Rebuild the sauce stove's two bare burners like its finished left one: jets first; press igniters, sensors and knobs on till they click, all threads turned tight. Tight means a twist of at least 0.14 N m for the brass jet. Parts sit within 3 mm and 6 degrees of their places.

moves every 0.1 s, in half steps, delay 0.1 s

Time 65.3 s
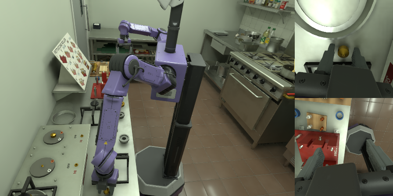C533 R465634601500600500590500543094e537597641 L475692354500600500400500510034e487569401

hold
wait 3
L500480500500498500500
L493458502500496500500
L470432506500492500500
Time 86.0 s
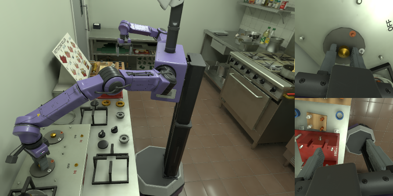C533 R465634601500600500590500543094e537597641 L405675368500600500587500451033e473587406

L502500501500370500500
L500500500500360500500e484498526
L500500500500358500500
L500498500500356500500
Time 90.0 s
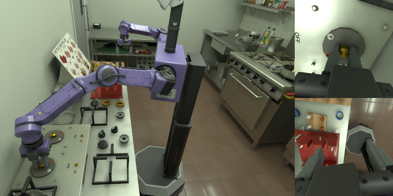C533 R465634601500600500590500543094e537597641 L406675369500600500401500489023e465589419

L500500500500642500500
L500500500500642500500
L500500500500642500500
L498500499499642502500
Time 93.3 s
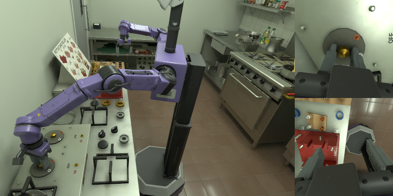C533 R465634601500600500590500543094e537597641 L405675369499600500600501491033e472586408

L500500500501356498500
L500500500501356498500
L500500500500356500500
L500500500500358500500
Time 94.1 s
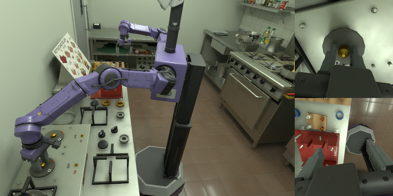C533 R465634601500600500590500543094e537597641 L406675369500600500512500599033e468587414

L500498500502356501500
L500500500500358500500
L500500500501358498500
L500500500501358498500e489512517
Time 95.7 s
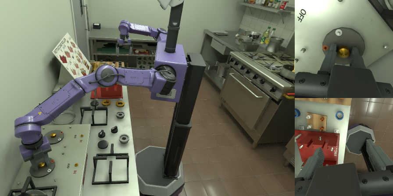C533 R465634601500600500590500543094e537597641 L405675369500600500424500435033e465590420

hold
hold
hold
L500500500500524500500
L500500500500568500500e503500499
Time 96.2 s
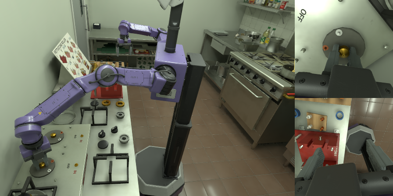C533 R465634601500600500590500543094e537597641 L405675369500600500424500435023e465590420

L500500500500608500500
L500500500500632500500
L500500500500638500500
L500500500500640500500
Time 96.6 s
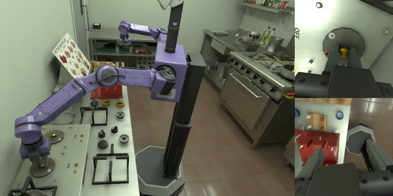C533 R465634601500600500590500543094e537597641 L406675369500600500401500489023e465589419

L500500500499642502500e505492493
L500500500499642502500
L498498499500642500500
L498498499500642500500
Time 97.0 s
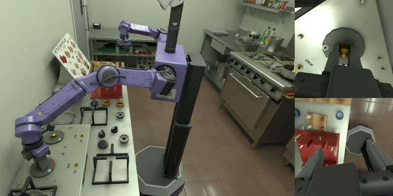C533 R465634601500600500590500543094e537597641 L406675369500600500417500556023e466589418

L498498499500642500500
L498498499499642502500
L498498499499640502500
L498498499499640502500
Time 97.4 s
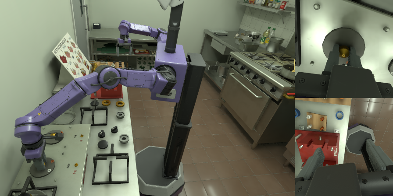C533 R465634601500600500590500543094e537597640 L406675368500600500484500599023e468588415

L497498501500640500500
L497498501500642500500e509498486
L499498502499642502500
L499498502499642502500
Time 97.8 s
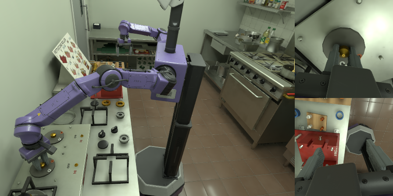C533 R465634601500600500590500543094e537597640 L406675368500600500560500580023e469587412

L499498502499642502500
L499498502500642500500
L499498502500642500500
L499498502499640502500
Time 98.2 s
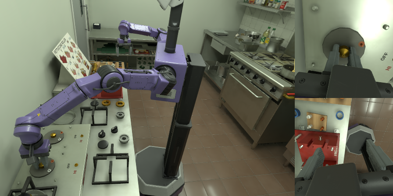C533 R465634601500600500590500543094e537597640 L406675368500600500599500511023e471587409

L499498502499616502500e508498486
L499498502502574501500
hold
hold
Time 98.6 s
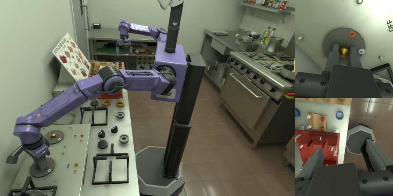C533 R465634601500600500590500543094e537597641 L405675368500600500584500445023e473587406

hold
hold
L499498502499500502511
hold
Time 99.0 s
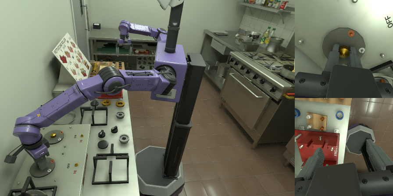C533 R465634601500600500590500543094e537597641 L405675368500600500581500442023e473587406

hold
hold
L501500498500496500500
L501500498500484500500
L500500500500464500500
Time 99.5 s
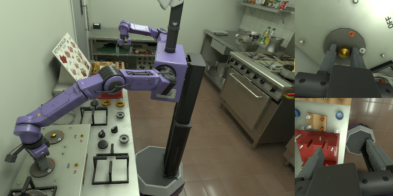C533 R465634601500600500590500543094e537597641 L405675369499600500581501442034e473586406

L502500501500428500500
L501502503503394499500
L500500500503370499500
L500500500503360499500
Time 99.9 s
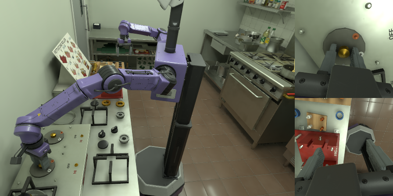C533 R465634601500600500590500543094e537597641 L406675369499600500596501472034e472586408

L500500500500358500500
L502500501500356500500
L500500500500356500500
L500500500501356498500e484508524
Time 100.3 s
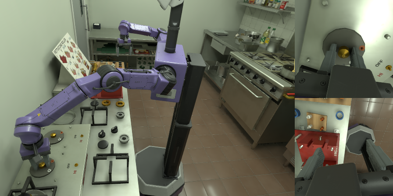C533 R465634601500600500590500543094e537597641 L406675369499600500587500550034e470586410

L500500500501358498500
L500500500501358498500
L500500500500358500500
L500500500500356500500
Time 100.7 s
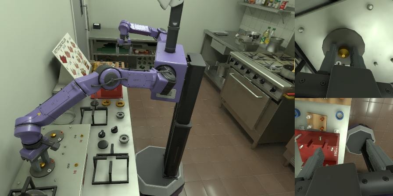C533 R465634601500600500590500543094e537597641 L405675369500600500522500598034e468587414

L500500500500356500500
L500500500502358501500
L501500498502358501500
L500500500500358500500
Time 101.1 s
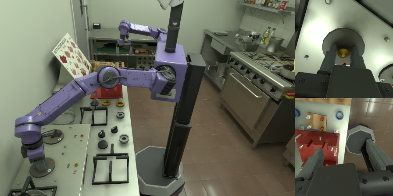C533 R465634601500600500590500543094e537597641 L405675369500600500443500582034e467588416

L502500501500356500500e489506517
L502498501500356500500
L502500501502356501500
L500500500502362501500
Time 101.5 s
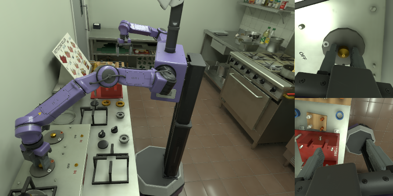C533 R465634601500600500590500543094e537597641 L406675369499600500401499515034e465589419

L500500500500386500500
L498500499500414500500
L498498499500446500500
L500500500500466500500
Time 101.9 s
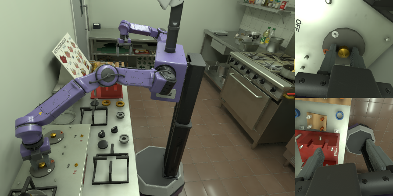C533 R465634601500600500590500543094e537597641 L406675369499600500415499448034e465590420

hold
hold
hold
L500500500500500500467
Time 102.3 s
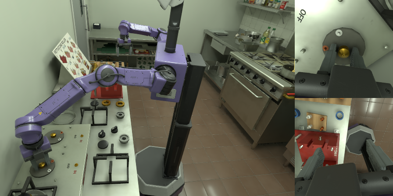C533 R465634601500600500590500543094e537597641 L406675369499600500424499436034e465590420

hold
hold
hold
L500498500500508500500
L500498500500544500500e500500500
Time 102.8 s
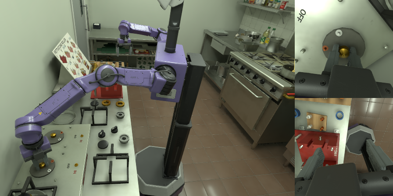C533 R465634601500600500590500543094e537597641 L405675369499600500424499436023e465590420

L500498500500588500500
L500498500500622500500
L500498500500636500500
L500498500500640500500e505496491
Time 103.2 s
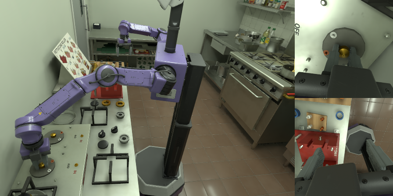C533 R465634601500600500590500543094e537597641 L406675369499600500405500469023e465590420

L500498500500642500500
L500498500500642500500
L500498500500642500500
L500498500499642502500
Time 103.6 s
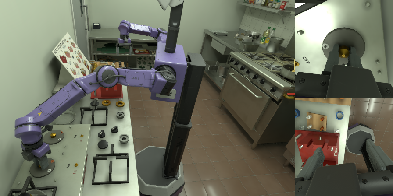C533 R465634601500600500590500543094e537597641 L406675369500600500412500547023e466589418

L500498500499642502500
L498498499499642502500
L498498499499640502500e507496488
L498498499499640502500
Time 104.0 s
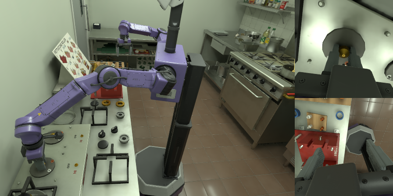C533 R465634601500600500590500543094e537597641 L406675368500600501484499599023e468588414

L497498501499640502500
L499498502499642502500
L499498502499642502500
L499498502499644502500
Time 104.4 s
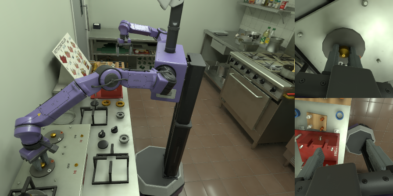C533 R465634601500600500590500543094e537597641 L406675368500600501551500586023e469587413

L500498500498644499500
L500498500498644499500
L500498500500644500500
L500498500499644502500e509498482
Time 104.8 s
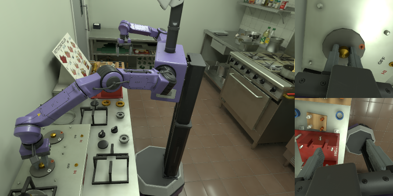C533 R465634601500600500590500543094e537597641 L406675369500600500598500522024e471587409

L500498500499636502500
L498500499499598502500
L500500500500554500500
hold
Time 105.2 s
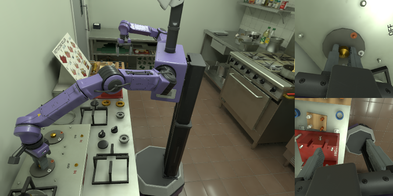C533 R465634601500600500590500543094e537597641 L406675369500600500586500449024e473587407

hold
hold
L500500500500502500517
hold
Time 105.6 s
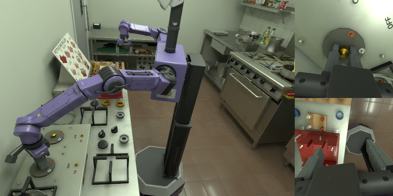C533 R465634601500600500590500543094e537597641 L406675368500600500582500443023e473587406

hold
L500500500
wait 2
L500478500
L503454499
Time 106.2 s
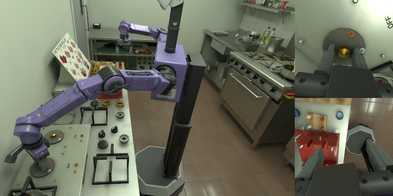C533 R465634601500600500590500543094e537597641 L405675369500600500581500442040e473587406

L510422495498500499500
L528402489497498497500
L557402474493498491500
L588416461490496486500
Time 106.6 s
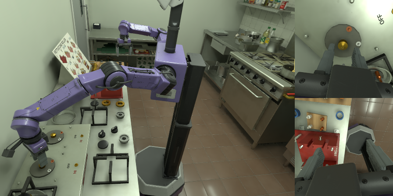C533 R465634601500600500590500543094e537597641 L407665368500600499581500442040e476580406

L612446446490496481500
L625470441490494481475e549440495
L633490437490494481500
L635500438490494481500
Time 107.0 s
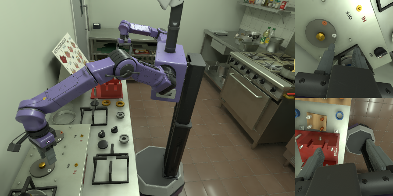C533 R465634601500600500590500543094e537597640 L425654359509599493582489445022e486566405

L635510438490494481500
L632520439490496481500
L628536439488496481500
L620554443488496481500
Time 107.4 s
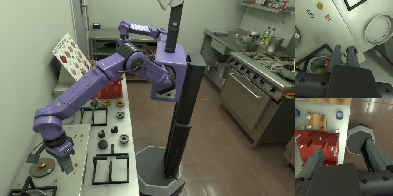C533 R465634601500600500590500543094e537597640 L444655350518598489583479448015e491562404

L604578452490494481500
L583600461491496484500
L559614473492496488500
L536614484495498492500
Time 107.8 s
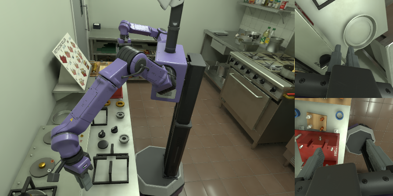C533 R465634601500600500590500543094e537597641 L462666341528595484581468452015e492564400

L518596492496498494500
L508572497
L503542499
hold
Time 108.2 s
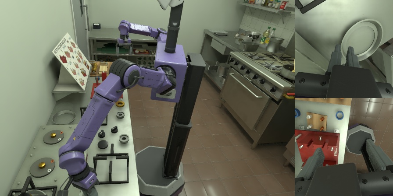C533 R465634601500600500590500543094e537597641 L467683339533593482580463454015e487574397

hold
hold
L505510498498500499500
L508522495
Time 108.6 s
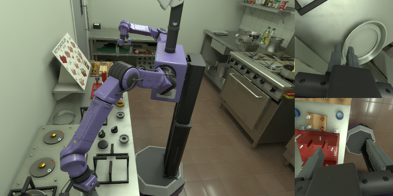C533 R465634601500600500590500543094e537597641 L467685339532593481580463454015e487576396

L512530492
L511530493
L508520495
hold
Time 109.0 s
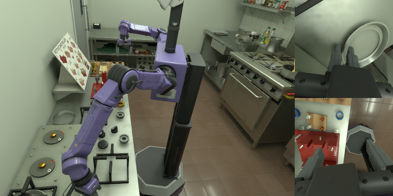C533 R465634601500600500590500543094e537597641 L469689338533592481580462454015e486579395

hold
hold
L500500500500500500485
hold
